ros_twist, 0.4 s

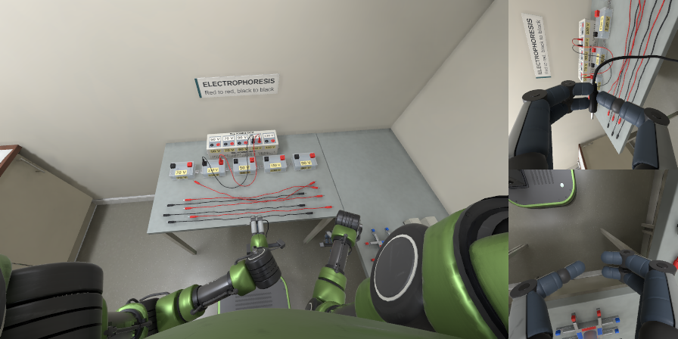R 251 -369 871, 14 0 -99, 99 0 14, 21, tips 0 -19 130, 12 18 131, -12 18 131. L 332 -36 1081, 91 0 -42, -42 0 -91, 6, tips 0 13 129, 12 -8 130, -12 -11 130. Base. Camera 101 -7 1790, 55 -5 -84, -9 -100 0

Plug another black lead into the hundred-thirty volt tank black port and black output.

right_twist: {linear: {x: 0.000, y: 0.000, z: 0.000}, angular: {x: 0.00, y: 0.00, z: 0.00}}
right_gripper: {position: 0.020}
right_thumb: {thumb_x: 0.000, thumb_y: 0.000, thumb_z: 0.000}
right_index: {index_x: 0.000, index_y: 0.000, index_z: 0.000}
right_middle: {middle_x: 0.000, middle_y: 0.000, middle_z: 0.000}
left_twist: {linear: {x: 0.077, y: -0.097, z: 0.157}, angular: {x: -0.01, y: -0.59, z: -0.01}}
left_gripper: {position: 0.000}
left_thumb: {thumb_x: 0.000, thumb_y: 0.000, thumb_z: 0.000}
left_index: {index_x: 0.000, index_y: 0.000, index_z: 0.000}
left_middle: {middle_x: 0.000, middle_y: 0.000, middle_z: 0.000}
cmd_vel: {linear: {x: 0.000, y: 0.000}, angular: {z: 0.000}}
